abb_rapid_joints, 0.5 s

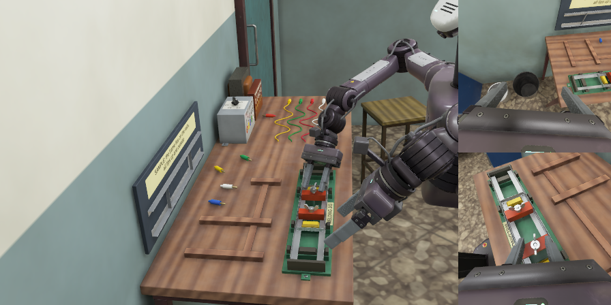R joints 99 62 -113 121 -37 10 -108, 437 -81 71, 13 64 -76, 98 -21 0, 40. L joints 100 140 -44 144 -83 30 -77, 266 436 303, 68 6 -73, -1 -100 -8, 110. Torso joints 693. Base. Camera 120 1236 854, 36 -82 -44, -93 -36 -9
T_ROB_R: MoveAbsJ [99.2,61.9,-112.5,121.2,-36.9,10.2,-107.8], vmax, fine, tool0;
T_ROB_R: g_MoveTo 40.3;
T_ROB_L: MoveAbsJ [99.8,139.7,-43.5,143.5,-82.9,29.7,-77.4], vmax, fine, tool0;
T_ROB_L: g_MoveTo 110.0;
Set_torso [692.9];
Set_base [0.0,0.0,0.0];

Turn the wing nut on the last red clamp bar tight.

T_ROB_R: MoveAbsJ [110.6,32.4,-112.8,111.7,-65.8,11.8,-89.0], vmax, fine, tool0;
T_ROB_L: MoveAbsJ [99.9,139.8,-43.6,143.5,-82.9,29.7,-77.5], vmax, fine, tool0;
Set_base [-0.1,0.0,0.0];
